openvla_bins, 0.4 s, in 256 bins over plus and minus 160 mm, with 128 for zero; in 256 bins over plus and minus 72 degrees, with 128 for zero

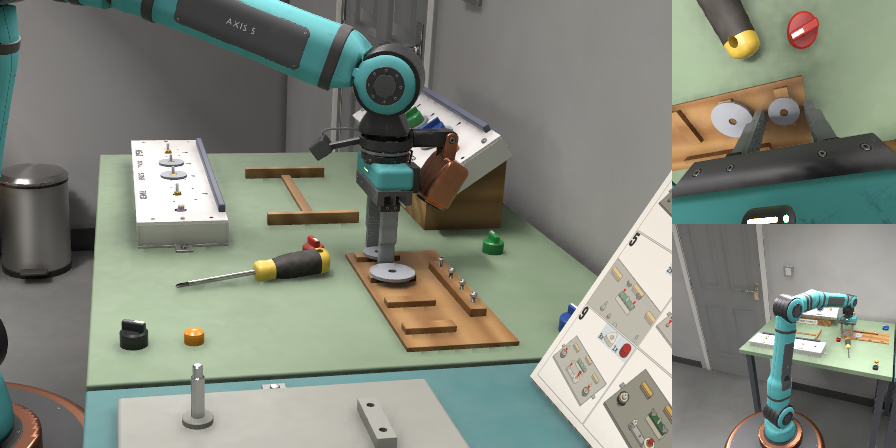R 59 30 1277, -4 95 31, -22 -31 92, 54. Base. Camera 448, 4 -95 -31

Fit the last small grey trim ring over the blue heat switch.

128 128 128 128 128 128 70 128 128 128
